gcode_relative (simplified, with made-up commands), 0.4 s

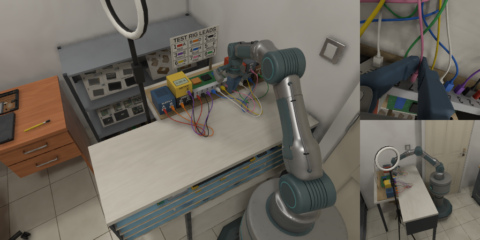R 671 -176 52, 3 1 -100, -4 100 1, 4. Base. Camera -95 472 873, 63 -27 -73, -45 -89 -6

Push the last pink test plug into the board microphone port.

G91 G1 X-5.6 Y0.7 Z21.4 A0.0 B0.0 C0.0 S19.0
